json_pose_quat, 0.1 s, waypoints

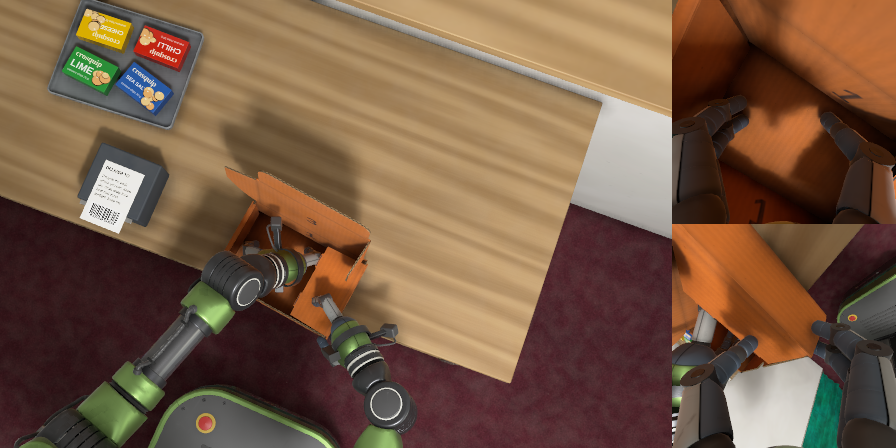R 470 -46 850, 17 50 -85, -68 -56 -47, 57, tips 0 -38 145, 12 38 146, -12 35 146. L 557 77 802, 28 16 -95, 38 -92 -4, 81, tips 0 50 145, 12 -48 147, -12 -47 147. Base. Camera 427 -82 2309, 14 6 -99, 40 -92 0
{"right": {"position": [0.470, -0.046, 0.850], "rotation": [0.274, -0.884, 0.379, 0.024], "gripper": 0.057, "thumb": [0.000, -0.038, 0.145], "index": [0.012, 0.038, 0.146], "middle": [-0.012, 0.035, 0.146]}, "left": {"position": [0.557, 0.077, 0.802], "rotation": [0.053, -0.968, -0.190, -0.156], "gripper": 0.081, "thumb": [0.000, 0.050, 0.145], "index": [0.012, -0.048, 0.147], "middle": [-0.012, -0.047, 0.147]}, "base": [0.000, 0.000, 0.000]}

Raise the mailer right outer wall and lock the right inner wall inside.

{"right": {"position": [0.471, -0.045, 0.838], "rotation": [0.257, -0.887, 0.383, 0.029], "gripper": 0.041, "thumb": [0.000, -0.036, 0.145], "index": [0.012, 0.033, 0.146], "middle": [-0.012, 0.033, 0.146]}, "left": {"position": [0.555, 0.078, 0.788], "rotation": [0.056, -0.967, -0.194, -0.153], "gripper": 0.087, "thumb": [0.000, 0.057, 0.145], "middle": [-0.012, -0.047, 0.148]}}
